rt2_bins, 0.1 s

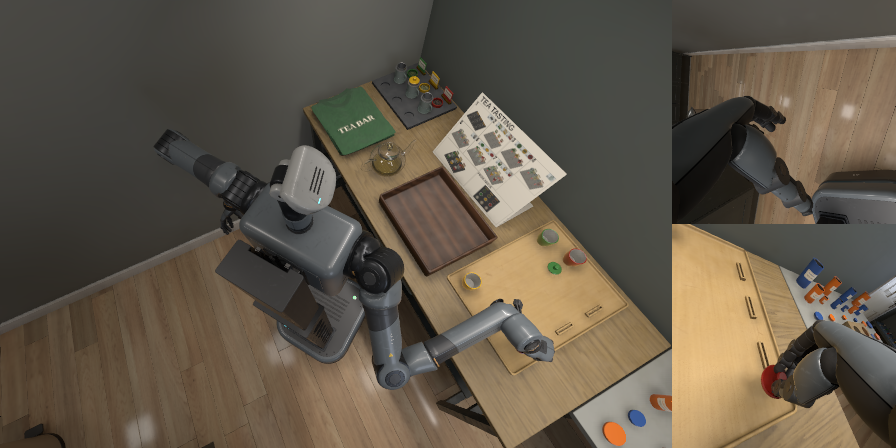R 153 -704 941, -1 1 -100, 22 -98 -1, 7, tips 16 34 123, 24 58 125, 6 56 124, -13 42 57. L 96 473 682, -15 -50 -85, 44 -80 40, 96, tips 17 13 122, 29 -106 123, 6 -107 125, -18 -107 121. Base. Camera -172 -262 2000, 34 24 -91, 50 -86 -4

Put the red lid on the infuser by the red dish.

0 142 137 133 127 127 131 255 128 129 128 128 128 128 128 127 128 128 128 128 128 128 128 128 128 128 0 128 128 128 128 128 128 128 128 128 128 128 128 128 128 128
